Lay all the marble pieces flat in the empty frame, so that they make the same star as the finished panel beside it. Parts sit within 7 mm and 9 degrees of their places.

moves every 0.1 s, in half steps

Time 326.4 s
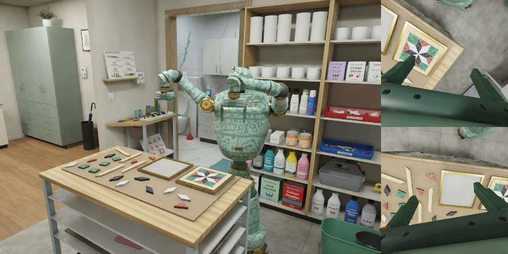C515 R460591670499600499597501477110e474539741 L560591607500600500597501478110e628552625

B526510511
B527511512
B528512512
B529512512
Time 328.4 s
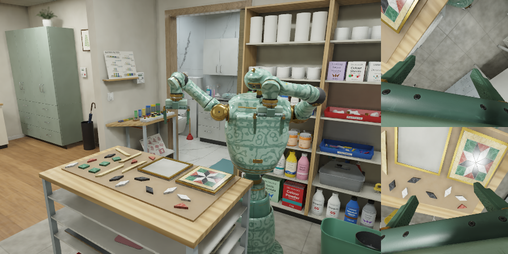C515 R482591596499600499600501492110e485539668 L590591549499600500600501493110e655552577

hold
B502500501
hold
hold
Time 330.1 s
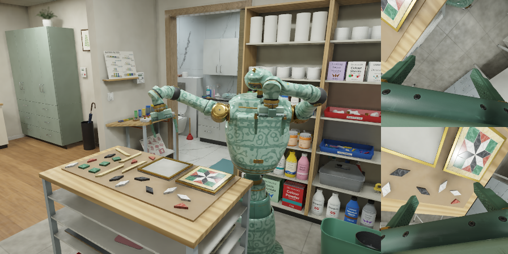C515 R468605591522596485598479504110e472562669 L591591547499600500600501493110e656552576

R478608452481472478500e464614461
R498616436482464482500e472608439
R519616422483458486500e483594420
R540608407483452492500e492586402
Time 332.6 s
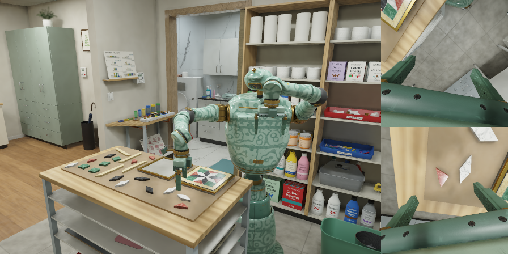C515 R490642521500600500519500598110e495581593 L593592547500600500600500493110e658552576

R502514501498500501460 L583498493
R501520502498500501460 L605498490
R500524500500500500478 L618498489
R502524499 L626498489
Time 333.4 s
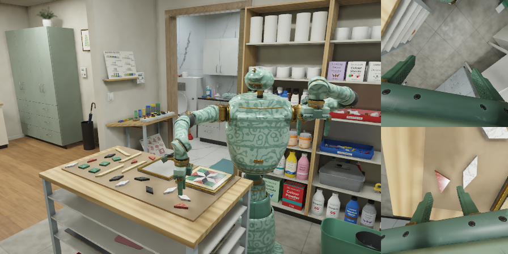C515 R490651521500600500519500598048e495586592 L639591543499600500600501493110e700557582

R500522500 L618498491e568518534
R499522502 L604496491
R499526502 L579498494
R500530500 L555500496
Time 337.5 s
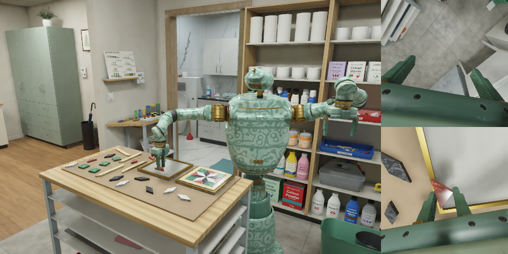C515 R456658604500600499552501585032e469597673 L668592540499600500600501493110e714561590

R471512571501508502500e521518558
R481514549501506502500e518518541
R489508526
hold
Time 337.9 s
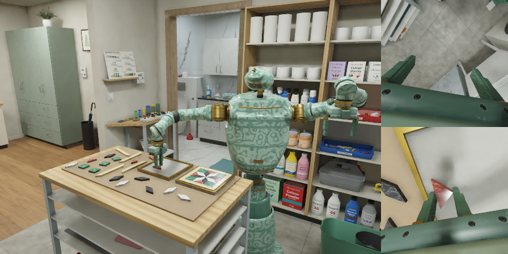C515 R453660613500600499555501583032e473600683 L668591540499600500600501493110e714561590

hold
hold
hold
hold
R498504501
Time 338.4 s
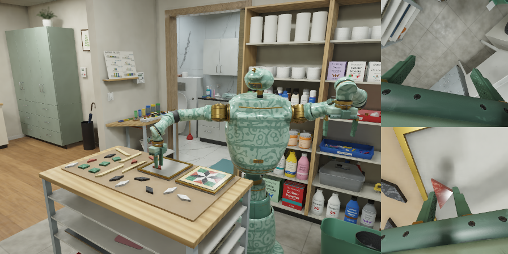C515 R452661613500600499555501583032e473600683 L668592540499600500600501493110e714561590

R498510499
R498514501
R498514501
R501516502
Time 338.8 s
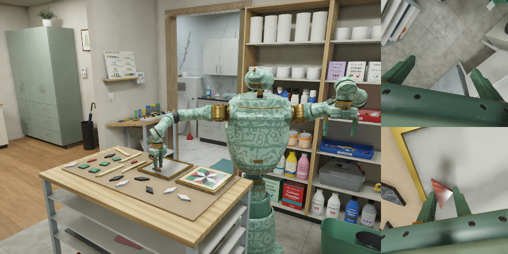C515 R452664613500600499555501583032e473600682 L668592540499600500600501493110e714561590

R500514500
R500508500
R500502500500502500510
R501500502500502500507
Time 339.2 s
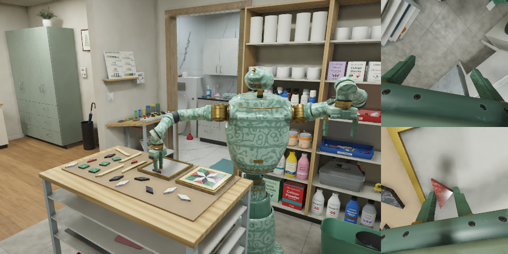C515 R452666613500600499556501583042e473600682 L668592540499600500600501493110e714561590

hold
hold
hold
hold
R500474500
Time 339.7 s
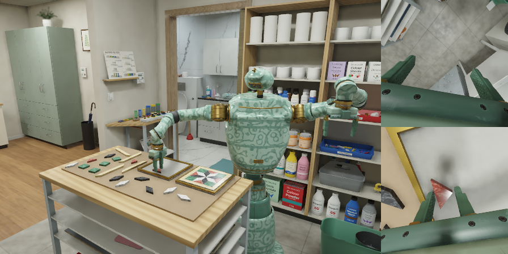C515 R452665613500600499556501583039e473600682 L668592540499600500600501493110e714561590

R499452496e501498504
R499458482
R497476459500500500509
R493492431
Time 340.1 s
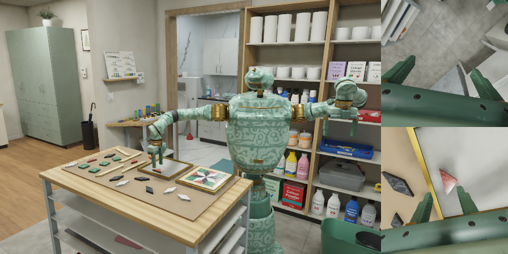C515 R451658606500600499556501583048e471598678 L668592540499600500600501493110e714561590

R492498409
R491498396
R491498390
R490500386498498501500
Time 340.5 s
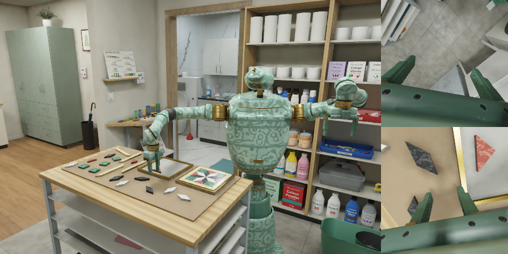C515 R450657583500600500556500583048e466591656 L668592540499600500600501493110e714561590

R490500386
R491502396
R493506410
R493512431
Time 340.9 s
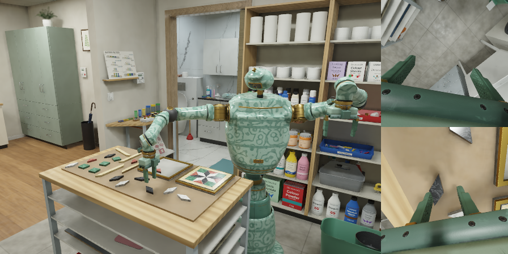C515 R448659562501600500555500583048e469587631 L668592540499600500600501493110e714561590

R495514454499500502500
R497510476
hold
hold
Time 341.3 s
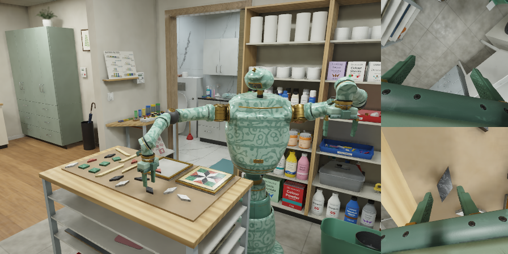C515 R448661557500600499555501583048e472588623 L668592540499600500600501493110e714561590

hold
hold
R499520502
R499540502
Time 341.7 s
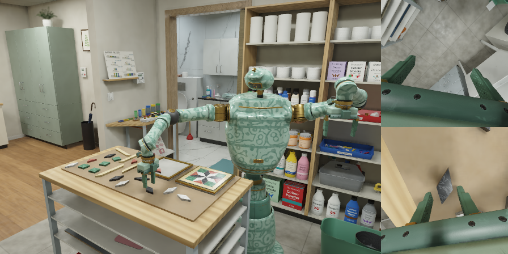C515 R447664557500600499555501583048e472588623 L668592540499600500600501493110e714561590

R501538502
R501522502e502500493
R501508502
R500500500
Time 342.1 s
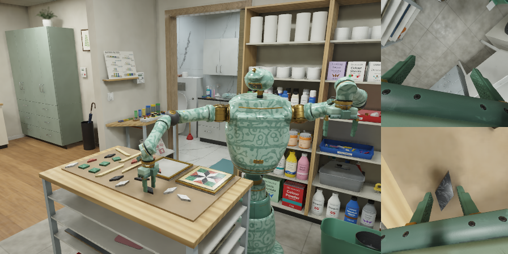C515 R447668557500600499555501583048e473589621 L668592540499600500600501493110e714561590

hold
R500500500500500500477
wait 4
R501498502500500500490
hold
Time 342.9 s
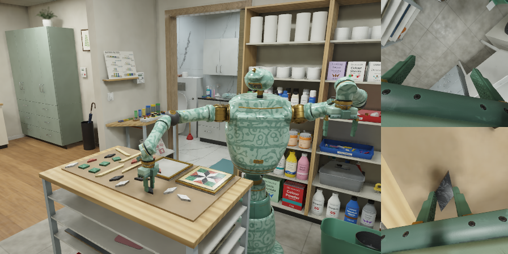C515 R447668557500600499555501583033e473590621 L668592540499600500600501493110e714561590

hold
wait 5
R501472502
R501448504
R505450524500508500500
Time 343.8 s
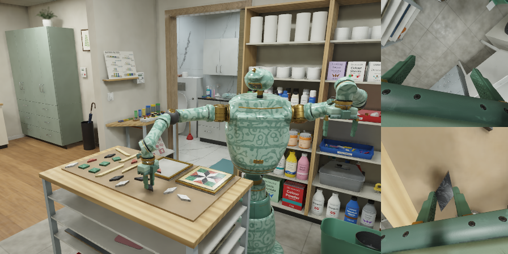C515 R447664557500600499555501583033e472588623 L668592540499600500600501493110e714561590

R509464545500518500500
R515478573499528498500
R522488596501536498500
R527496613501542498500
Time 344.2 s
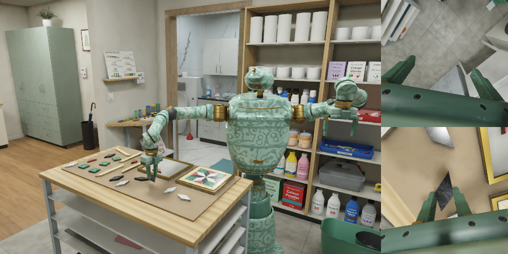C515 R450657572499600499571501571033e467588642 L668592540499600500600501493110e714561590

R528498619502546499500
R527500621502548499500e510546626
R526502619501546498500e521548623
R526506611501542498500e529540606
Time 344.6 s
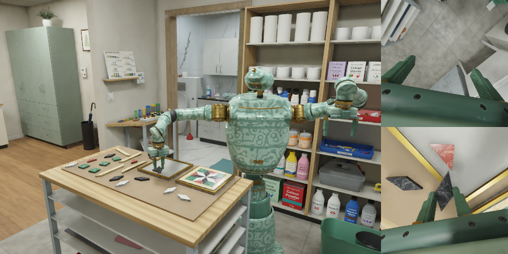C515 R455657595499600498589502546033e469597670 L668592540499600500600501493110e714561590

R522508598502538499500
R517512574502530499500
R511514551502520499500
R505508526501510498500
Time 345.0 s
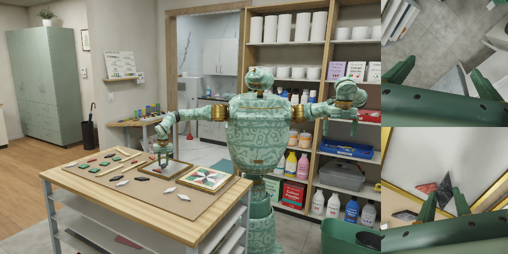C515 R459659613499600499598501522033e474601686 L668592540499600500600501493110e714561590

R503502510
hold
hold
R500506500
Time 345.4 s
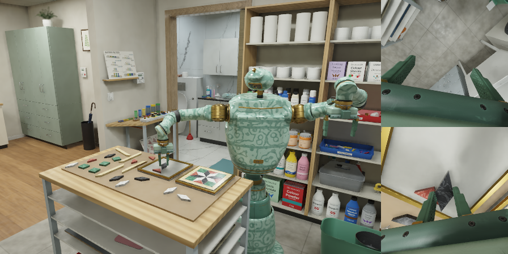C515 R460660616500600499598500519033e475601687 L668592540499600500600501493110e714561590

R498514501e502512499
R498516501499500502500e502510499
R500516500e502508499
R500512500500500500500e500502500
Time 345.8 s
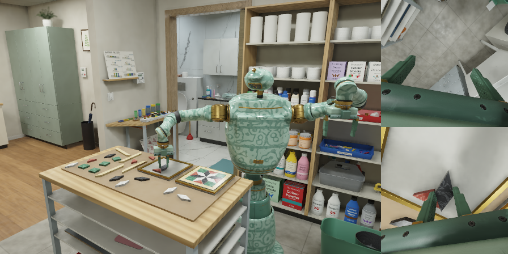C515 R460664616499600499598501519033e475603687 L668592540499600500600501493110e714561590

R498508499e499502496
Re499504498
R500500500500500500510
R501500502500500500507
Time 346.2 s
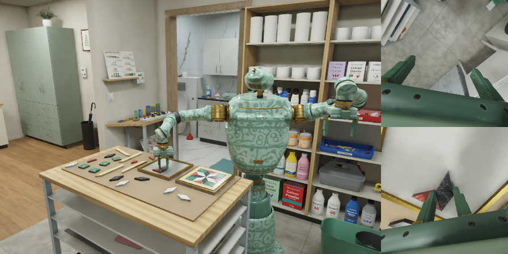C515 R459665615499600499598501519033e475603686 L668592540499600500600501493110e714561590

hold
hold
hold
hold
R500474500
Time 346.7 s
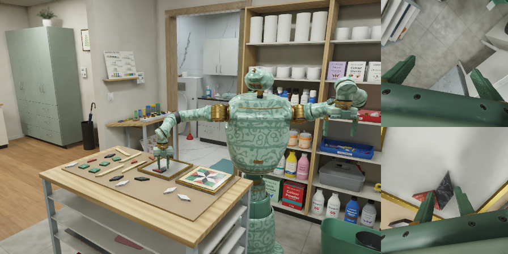C515 R459665615499600499598501519040e475603686 L668592540499600500600501493110e714561590

R501452498
R509462481500498500500
R517482460500494500508
R527494434500492500500e475486443
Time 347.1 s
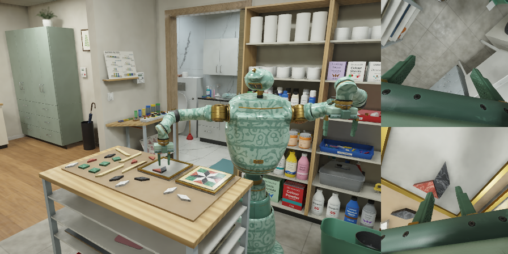C515 R461657611499600499598501521048e473599683 L668592540499600500600501493110e714561590

R535500413500490500500e470482419
R542500400500490500500e471474400
R545498395500488500500
R546498393500488500500
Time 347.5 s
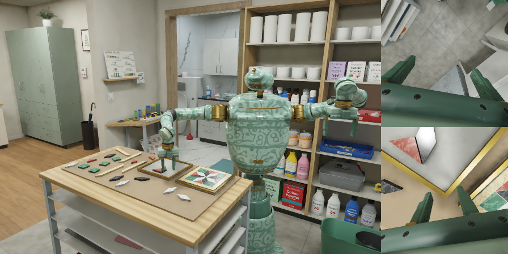C515 R469658593499600500596501528048e467594662 L668592540499600500600501493110e714561590

R545500391498488501500
R545500391498488501500
R545498391498488499500
R545498391498488499500e529472383
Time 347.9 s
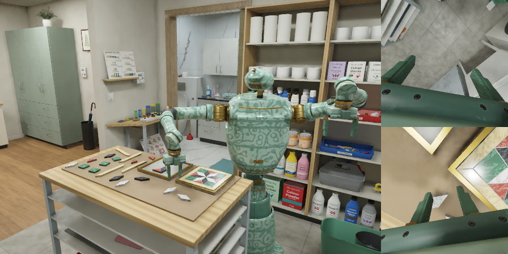C515 R479658569499600500593501537048e468586635 L668592540499600500600501493110e714561590

R544500392498488501500
R539500399498488501500
R538506414498490501500
R527512436498494501500
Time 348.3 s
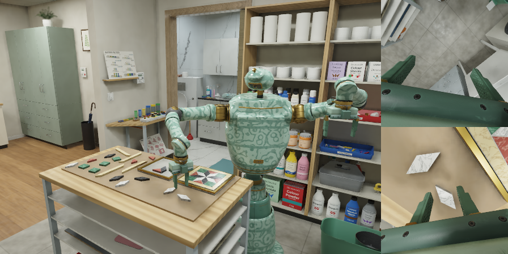C515 R490658544500600500589501545048e478584613 L668592540499600500600501493110e714561590

R516514456498496499500
R508508477
R502502493498498501500
hold
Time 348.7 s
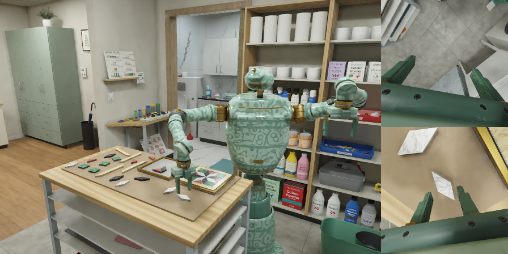C515 R492660538500600499588501547048e481585607 L668592540499600500600501493110e714561590

R501500502500500500500
hold
R499502502
R499520502
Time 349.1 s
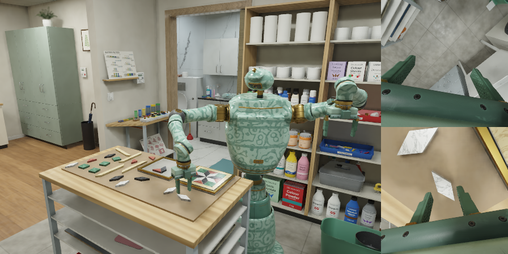C515 R492661538500600499588500547048e481585607 L668592540499600500600501493110e714561590

R498538501
R500536500
R500522500
R501510502
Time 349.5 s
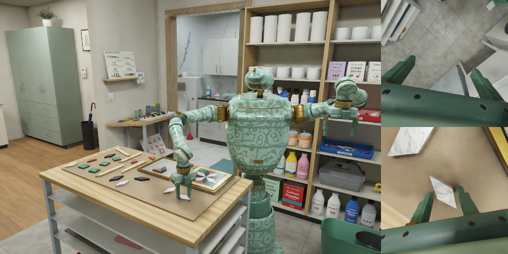C515 R492668538500600499588500547048e482589606 L668592540499600500600501493110e714561590

hold
hold
R500498500500500500477
hold
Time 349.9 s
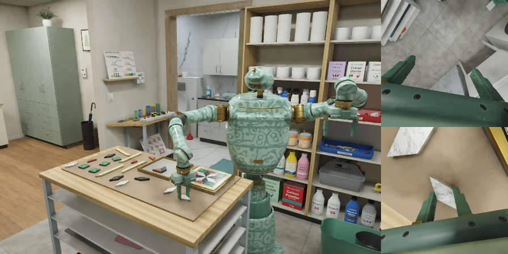C515 R492668538500600499588500547033e482589606 L668592540499600500600501493110e714561590

hold
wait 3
R500474500
R499450504
R494450523500502500500
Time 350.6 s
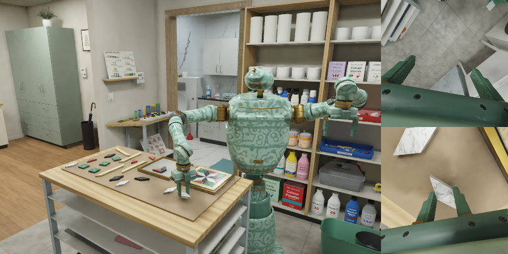C515 R492663538500600499588501547033e481587607 L668592540499600500600501493110e714561590

R488462543500504500500e473474543
R480476568500508500500
R474488591502510499500
R470496606502512499500
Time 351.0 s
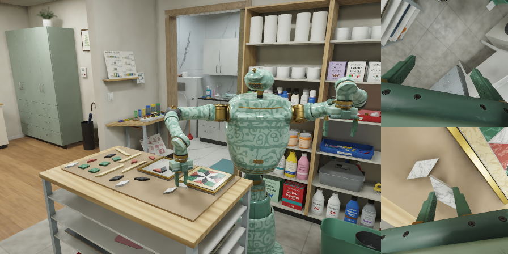C515 R488657552499600498590501543033e473583621 L668592540499600500600501493110e714561590

R468500613502512499500
R468500613502512499500
R468500613502512499500
R469500615502512499500
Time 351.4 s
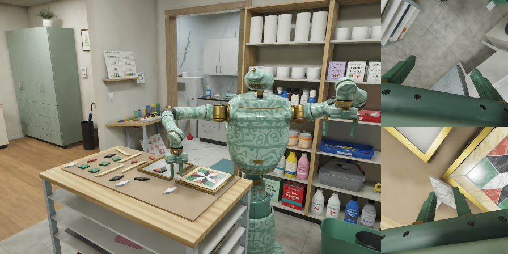C515 R481657576499600498594501534033e466589647 L668592540499600500600501493110e714561590

R469500615502512499500
R466500614502512499500e517544622
R466500612502512499500e528546617
R472504604502510499500
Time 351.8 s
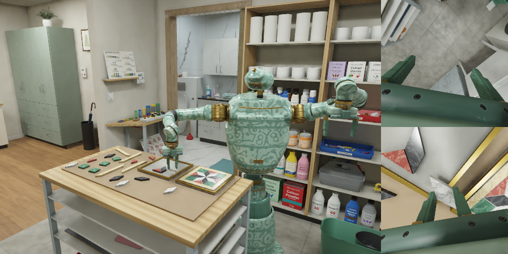C515 R473657601500600498597501525033e470598674 L668592540499600500600501493110e714561590

R475508593502510499500
R479512571502508501500
R485514548501506502500e525518543
R493510525
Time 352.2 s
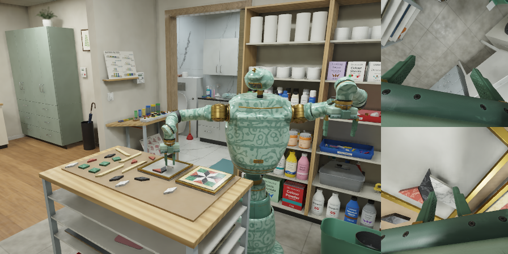C515 R469659616499600499598501520033e476603689 L668592540499600500600501493110e714561590

hold
hold
hold
R500506500
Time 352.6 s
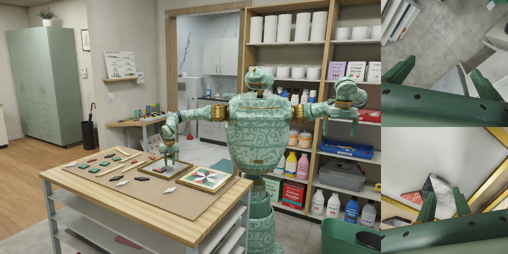C515 R468660617499600499598501519033e477603690 L668592540499600500600501493110e714561590

R500514500
R500516500
R500514500
R498510501
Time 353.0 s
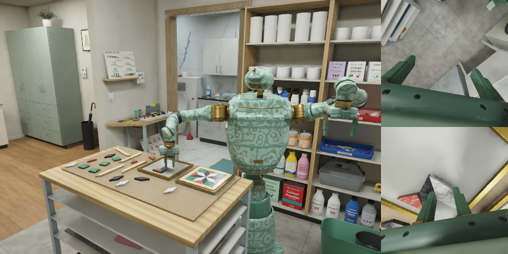C515 R468664617499600499598501519033e477604690 L668592540499600500600501493110e714561590

R498508501
R498504499
R498500501500500500510
R500500500500500500507
